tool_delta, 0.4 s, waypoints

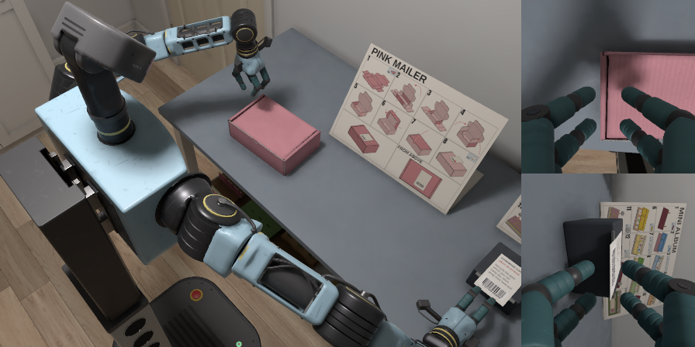R 451 1101 453, 73 21 65, 15 -98 14, 25, tips 18 -20 131, 19 21 131, -19 20 131, -19 -20 131. L -64 1028 1102, 5 100 6, 72 0 -69, 24, tips 19 20 131, 19 -20 131, -19 -20 131, -19 20 131. Base. Camera 1981, -3 80 60, 100 4 0

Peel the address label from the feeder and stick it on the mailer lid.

R500507535500499500499t500500500i500500500m500500500r500500500 L500500500500500500501t500500500i500500500m500499500r500500500 B500500500
